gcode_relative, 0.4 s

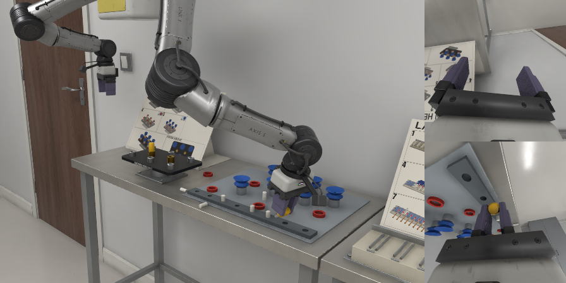R 154 -522 69, -3 29 -96, -99 -12 0, 18. L 24 475 231, 0 0 -100, 0 100 0, 94. Base. Camera -477 -1253 489, 49 83 -26, 86 -50 1

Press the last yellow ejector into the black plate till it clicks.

T1 G91 G1 X15.9 Y2.3 Z1.9 A-12.9 B-2.0 C26.5 S0.0
